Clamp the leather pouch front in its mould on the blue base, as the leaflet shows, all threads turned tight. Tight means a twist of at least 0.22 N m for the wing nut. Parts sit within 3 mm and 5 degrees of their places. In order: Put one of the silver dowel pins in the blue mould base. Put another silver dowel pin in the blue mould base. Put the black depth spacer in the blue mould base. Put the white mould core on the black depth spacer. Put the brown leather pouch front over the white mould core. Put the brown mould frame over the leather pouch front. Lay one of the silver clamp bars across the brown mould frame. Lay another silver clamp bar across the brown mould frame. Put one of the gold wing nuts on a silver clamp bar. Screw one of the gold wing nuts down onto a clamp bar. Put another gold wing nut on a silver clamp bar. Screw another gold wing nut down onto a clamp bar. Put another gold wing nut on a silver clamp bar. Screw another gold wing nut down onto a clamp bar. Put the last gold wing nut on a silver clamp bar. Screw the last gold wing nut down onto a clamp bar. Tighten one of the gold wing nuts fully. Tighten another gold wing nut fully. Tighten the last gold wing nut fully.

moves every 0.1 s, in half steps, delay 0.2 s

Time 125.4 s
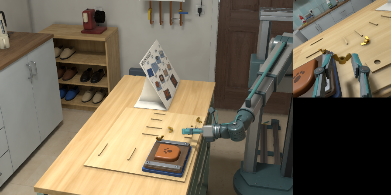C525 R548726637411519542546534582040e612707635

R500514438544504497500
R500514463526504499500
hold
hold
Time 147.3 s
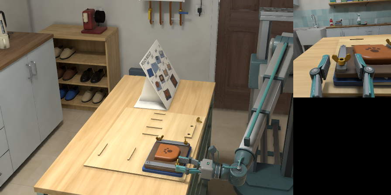C525 R535731581403494525525501597052e601726587

R521464495
R527454493
R522462496
R511480498
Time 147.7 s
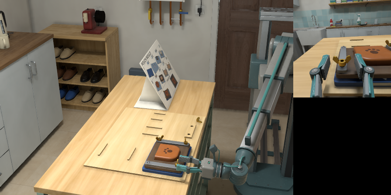C525 R536728580403494525525501597052e602725587

hold
hold
hold
R498498499495500476460
R498496499488500452460
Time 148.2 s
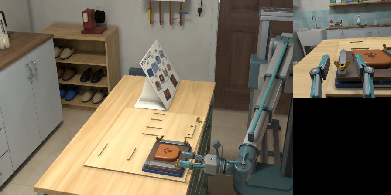C525 R539724580403494525525501597052e605721587

R497494500481500424460
R500496500477500406460
R501498498475498395466
R504498495474498390500
